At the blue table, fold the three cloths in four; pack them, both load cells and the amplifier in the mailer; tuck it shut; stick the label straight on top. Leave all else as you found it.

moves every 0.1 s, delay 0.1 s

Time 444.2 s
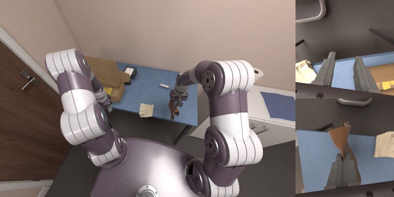C555 R543660349501600499400501501003e548553301 L431672346500600500417500555037e444554314

R477498504501517501500
R485498501501511500500
hold
hold
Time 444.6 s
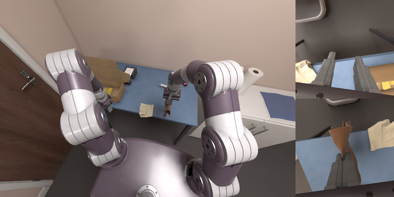C555 R534659350500600500403501523003e543553301 L431672346500600500417500555037e445554314

R502499499
hold
B500503500
B501508500
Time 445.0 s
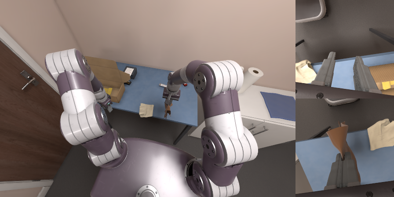C555 R534659350500600500403500523003e543553302 L431672346500600500417500555037e444554314

R500499499500501500500 B503516500
B505524500
B506532500
R497500500500500500500 B507539501
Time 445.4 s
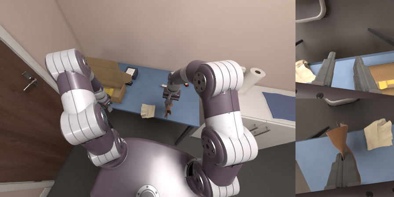C555 R533659351500600500403500523003e540553303 L431672347500600500417500555037e442554316

B508545501
B509551501
B510557500
B511561500
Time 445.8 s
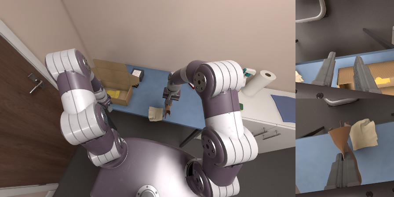C555 R534659350500600500403500523003e543553302 L431672346500600500417500555037e444554314

B512565501
B512568501
B512570501
B513571501
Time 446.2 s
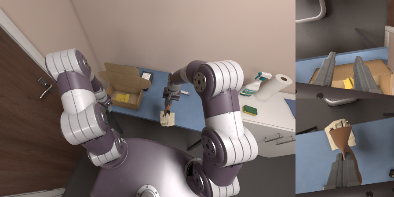C555 R534659350500600500403500523003e543553302 L431672346500600500417500555037e444554314

B513572501
B513571500
B512569500
B512567501
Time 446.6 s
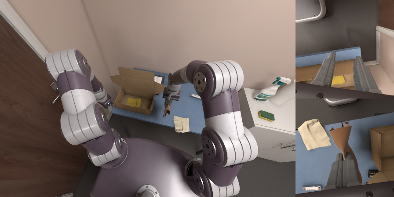C555 R534659350500600500403500523003e544553301 L431673346500600500417500555037e445554314

B511563501
B511559501
B510554501
B509550501
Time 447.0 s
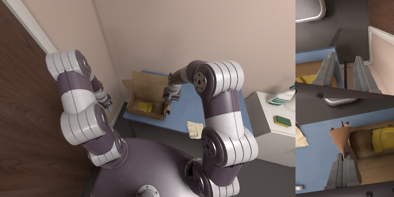C555 R534659350500600500403500523003e544553301 L432673346500600500417500555037e445554314

R501499499 B508543500
B507536500
B505528500
B503521500
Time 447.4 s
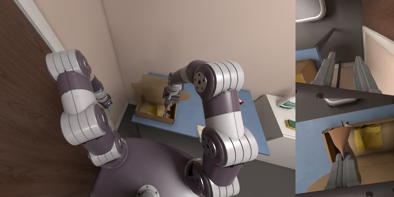C555 R534659350500600500403500523003e543553302 L432673346500600500417500555037e444554314

B502513500
B501506500
hold
hold
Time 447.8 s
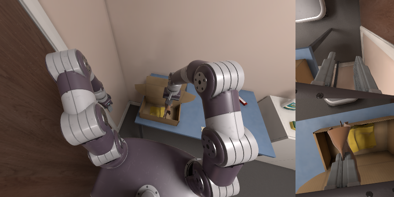C555 R534659350500600500403500523003e544553301 L432672346500600500417500555037e446554314

hold
hold
hold
hold
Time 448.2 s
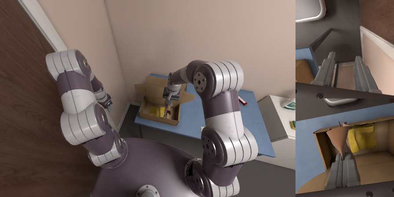C555 R534659350500600500403500523003e543553302 L431672346500600500417500555037e444554314

hold
hold
hold
hold
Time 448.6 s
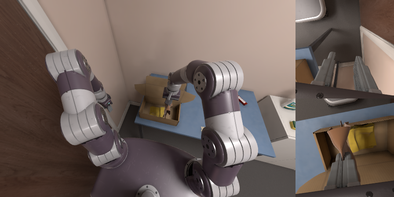C555 R534659350500600500403500523003e543553302 L431672346500600500417500555037e444554314

hold
hold
hold
hold
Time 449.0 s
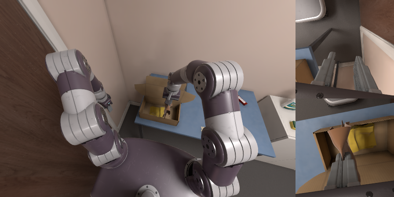C555 R534659350500600500403500523003e543553302 L431672346500600500417500555037e444554314

hold
hold
hold
hold
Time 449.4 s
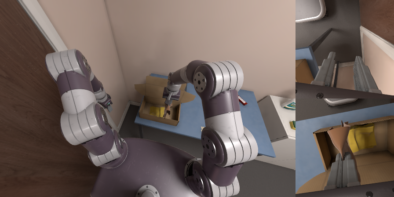C555 R534659350500600500403500523003e543553302 L431672346500600500417500555037e444554314

hold
hold
R488500506503500503500
R475501513505500506500
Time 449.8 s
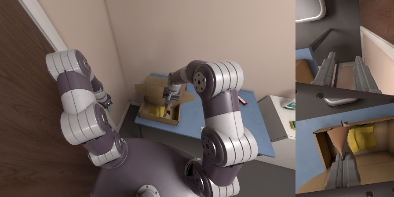C555 R534659350500600500403500523003e543553302 L431672346500600500417500555037e444554314

R468501516506500508500
R468501516506500509500
R468500516507500509500
R469501516507500509500
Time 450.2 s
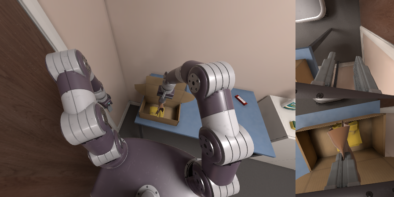C555 R522660357491599507403489523003e540556303 L431672346500600500417500555037e445554314

R470504516506500509500
R471509517505500510500
R472512517504500510500
R472513517504499511500
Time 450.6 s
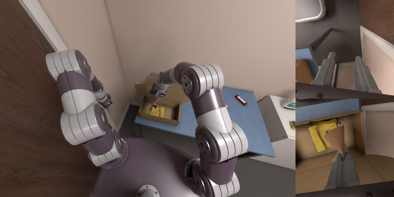C555 R509662364479597514405476521003e536560306 L431672346500600500417500555037e445554314

R475516514503499511500
R479520511503499510500
R483524507501500510500
R487528503500500510500
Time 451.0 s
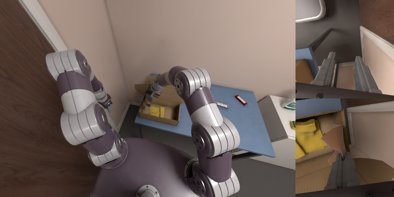C555 R498669370465592517409462519003e534568312 L431672346500600500417500555037e445554314

R493531501499500508500
R498532499498500507500
R504526498498500505500
R510519497499500503500
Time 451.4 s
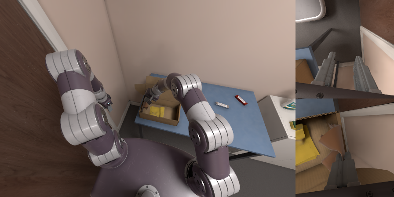C555 R495682371455588515414453520003e534580317 L431672346500600500417500555037e445554314

R513514496499500502500
R513514495499500502500
R513513496
R513514496500500502500
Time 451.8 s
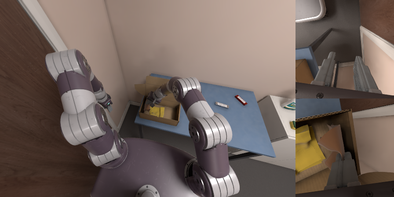C555 R499689370452587513416450521003e537586319 L431672346500600500417500555037e445554314

R513514495
R513513495500500502500
R513512496
R514512496500500502500
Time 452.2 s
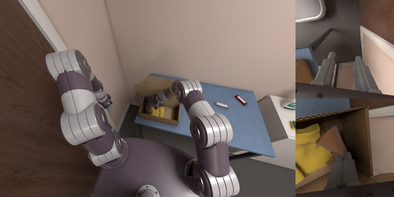C555 R504695369450586513417448521003e541590320 L431672346500600500417500555037e444554314

R513513495500500502500
R513513495
R514513495501500502500
R514512496
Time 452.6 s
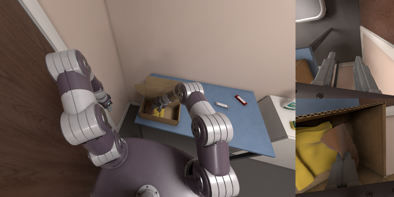C555 R509701367448585513418447520003e544595321 L431672346500600500417500555037e444554314

R514512496
R514511495500500501500
R515511495
R515510495501500502500
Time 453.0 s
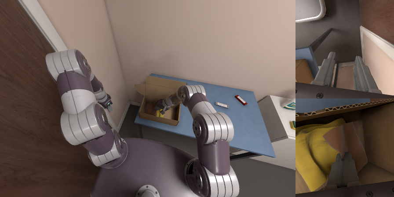C555 R515706366447583513419445520003e549599322 L431672346500600500417500555037e444554314

R516509495
R516508495
R510505496500500501500
hold
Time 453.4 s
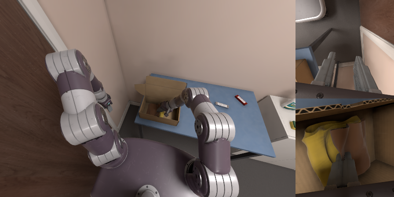C555 R521711364445582514420443520003e553603322 L431672346500600500417500555037e444554314

hold
hold
R502499499500500500510
R503499499500500500519
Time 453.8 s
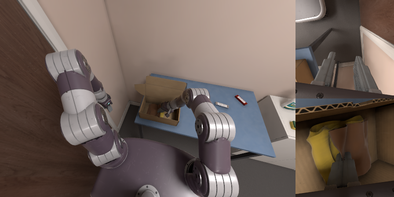C555 R522711364445582514420443520003e554604322 L431672346500600500417500555037e444554314

R503498498
R504496498500500500521
R506492498500500499500
R509489497499500496500
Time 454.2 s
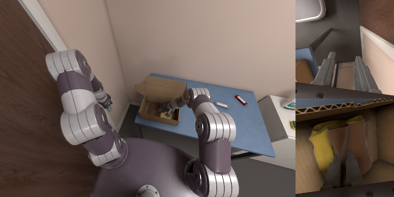C555 R523711364445582514420443520024e555603322 L431672346500600500417500555037e444554314

R511484496498500493500
R512480496498500490500
R509474495497500488500
R506468494497500486506
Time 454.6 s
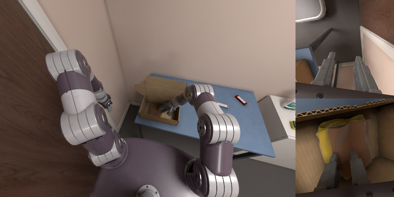C555 R527705363452587512415451521024e555595321 L431672346500600500417500555037e444554314

R504465491496500486500
R502465489496500487505
R501466488497499488500
R500466487497499489503
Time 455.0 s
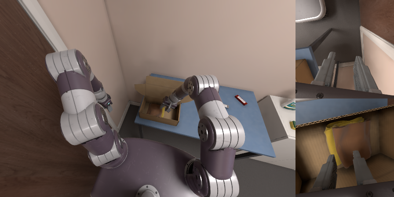C555 R529691360470595508408469523034e549579317 L431672346500600500417500555037e444554314

R500466485496500489500
R501467484495500488509
R503469482494499488500
R505473482492499489500
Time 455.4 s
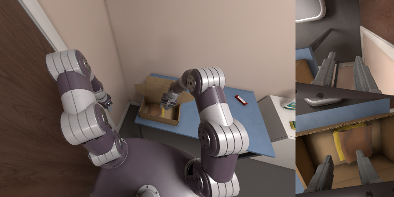C555 R529678354485599503404485524046e544565311 L431672346500600500417500555037e444554314

R505483487494500493500
R503493494
hold
hold
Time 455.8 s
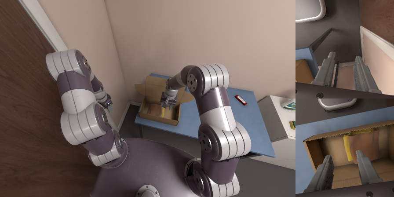C555 R530670350495600496403497525046e542560308 L431672346500600500417500555037e445554314

B500499500
B497494500
B493483500
B488470500
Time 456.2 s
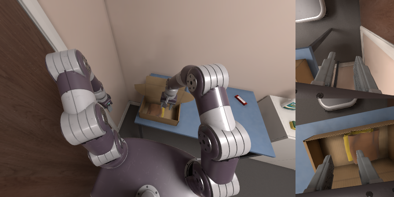C555 R531671349496600496403497525046e543560307 L432673346500600500417500555037e445554313

B483458500
B479449499
B477443499
B476440500
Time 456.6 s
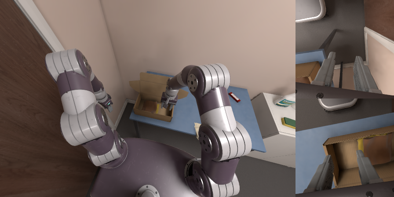C555 R531670349496600496403497525046e543560307 L432672345500600500417500555037e446554313

B475440500
B476442499
R500499499 B479448499
B482456500
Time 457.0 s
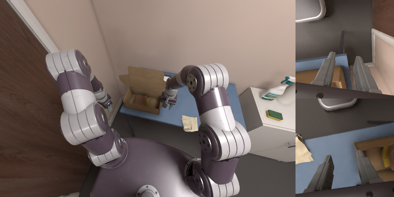C555 R530670350495600496403497525046e541561308 L431672346500600500417500555037e444554314

B486466500
B491478500
hold
hold
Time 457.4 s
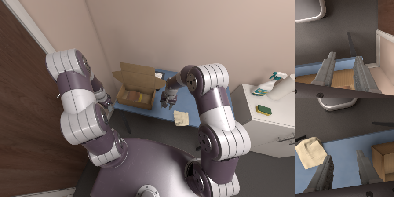C555 R530670350495600496403496525046e540561309 L430672347500600501417499555037e443554316

hold
hold
hold
hold
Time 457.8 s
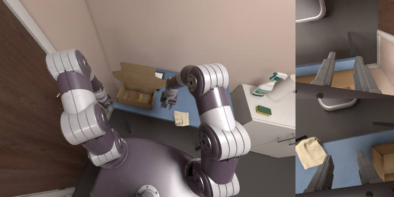C555 R531671350496600496403497525046e543561307 L432673346500600500417500555037e445554314

hold
hold
hold
R508503495501492498503
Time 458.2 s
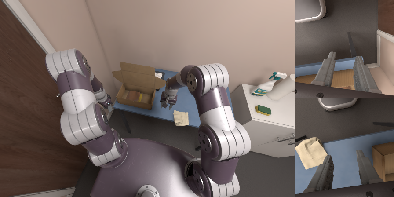C555 R530670350495600496403497525046e541561308 L431672346500600500417500555037e444554314

R516507491502484496500
R520509489502481497500
R520510488502481499500
R520509489501481500500
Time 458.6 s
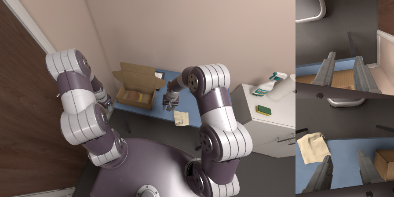C555 R535673347500600498400500507049e543560307 L431672346500600500417500555037e445554314

R519509489501481500504
R519509489501481500500
R519510489501481500500
R519509489501481500500
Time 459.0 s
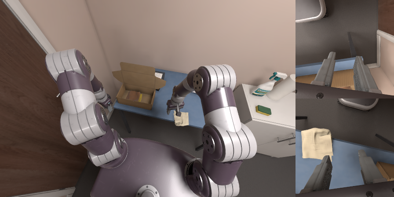C555 R543677343500600499402500479053e547561307 L431672346500600500417500555037e444554314

R519509489501481500500
R517508490501481500500
R515507491501481500503
R514507492501481500500
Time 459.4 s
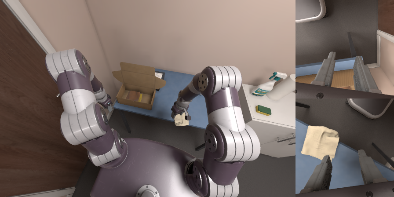C555 R551682339500600501412500453053e552562308 L431672346500600500417500555037e444554314

R514506492501481499500
R514506492501481499500
R513506492502481499500
R513507492502482500500
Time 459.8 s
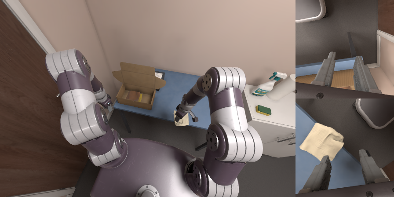C555 R556685336500600502428501430056e555563308 L431672346500600500417500555037e444554314

R513507492501481499503
R513507492501481499500
R513506492502481499500
R512506492503483498500
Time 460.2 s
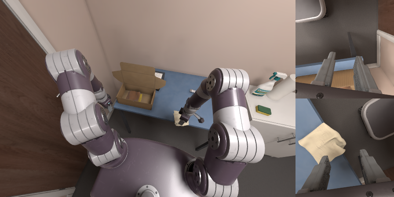C555 R561687334501600504447503415059e559565308 L431672346500600500417500555037e444554314

R511507493506485498500
R508508494511489497500
R505508495515493496500
R504508495518494495500
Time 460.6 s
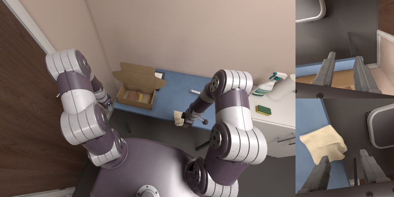C555 R566691331502599513470513406059e562567308 L431672346500600500417500555037e444554314

R504508495518495495500
R503508495518495495500
R503509496518496494500
R502511496518497494500
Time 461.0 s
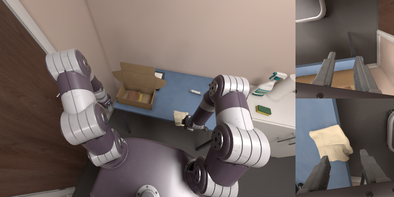C555 R567694330506594534478535409059e564572308 L431672346500600500417500555037e444554314

R501512497519498495500
R501514498519499496500
R501516497519499496500
R501516497520500496500
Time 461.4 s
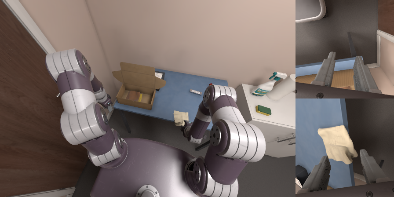C555 R568700329511579560486561422059e565588310 L431672346500600500417500555037e444554314

R500516497520500496500
R500518498519500495500
R500522499519500495500
R501530500519500496500
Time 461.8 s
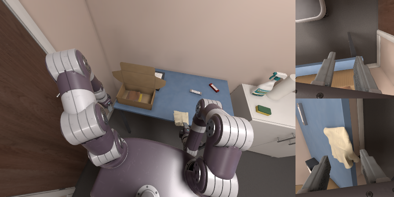C555 R568706328515562577490579439059e565611309 L431672346500600500417500555037e444554314

R501534501518500497500
R501524500512500498500
R500509499
hold
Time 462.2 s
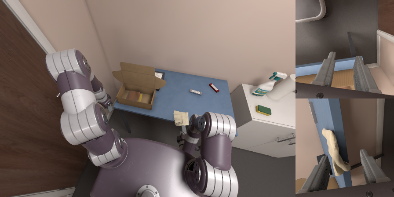C555 R568719329518538591495593462059e564635303 L431672346500600500417500555037e444554314

hold
hold
R501498512501497501500
R503496523502493502495
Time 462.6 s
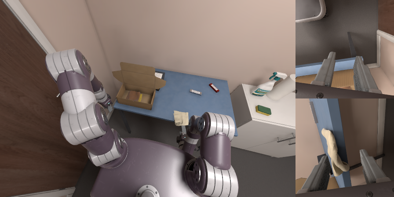C555 R568719329518537591495593463059e564636303 L431672346500600500417500555037e444554314

R504496527503494501500
R505497524503498500489
R502497514
R501496505500500500488
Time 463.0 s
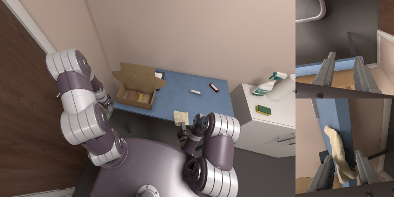C555 R569718339512534593496594466043e568634305 L431672346500600500417500555037e444554314

R500496499
R501497498500500501488
R501497498
R501497498501500500491
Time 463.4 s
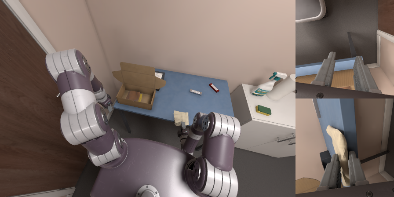C555 R570717340511534593496594466019e569632305 L431672346500600500417500555037e444554314

R500498498500500500491
R500499498500500500495
R500499499500500500495
hold
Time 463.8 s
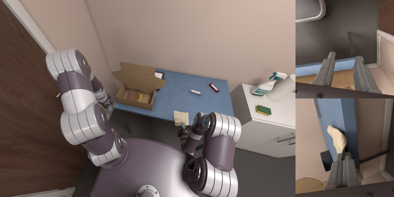C555 R570716340511534593496594466004e569632305 L431672346500600500417500555037e444554314

hold
R499500494
R499500489
R499500487
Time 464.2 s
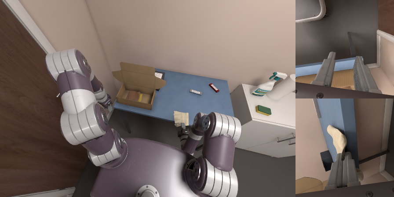C555 R569717338511534593496594466004e569632305 L431672346500600500417500555037e444554314

R499500488500500500511
hold
R500500498501500500524
hold
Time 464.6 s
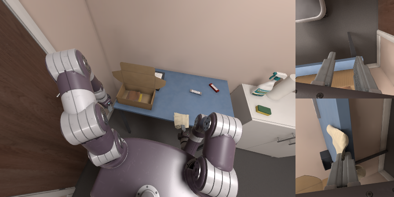C555 R569717335512534593496594466004e570633303 L431672346500600500417500555037e444554314

R500499500500500500527
hold
R500499500
hold
